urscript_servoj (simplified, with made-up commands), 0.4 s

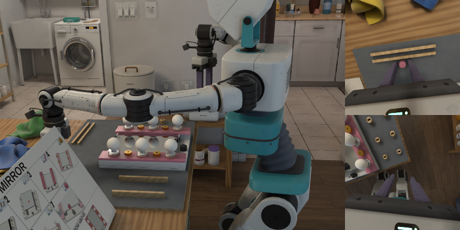R joints 107 48 -79 135 -65 98 -76, 280 -160 156, 0 0 -100, -24 -97 0, 57. L joints 88 36 -85 39 86 -90 -162, 614 410 28, 0 0 -100, 26 -97 0, 40. Torso joints 291. Base. Camera -158 1362 651, 34 -87 -35, -94 -35 -2
right: servoj([1.8742, 0.8292, -1.3869, 2.3523, -1.1340, 1.7071, -1.3255])
right: rq_move(141)
left: servoj([1.5277, 0.6233, -1.4894, 0.6784, 1.5054, -1.5782, -2.8291])
left: rq_move(176)
set_torso([0.291])
set_base([0.000, 0.000, 0.0000])

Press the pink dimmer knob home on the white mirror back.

left: servoj([1.5280, 0.6230, -1.4892, 0.6773, 1.5053, -1.5792, -2.8298])
left: rq_move(255)
set_base([0.000, 0.000, 0.0001])
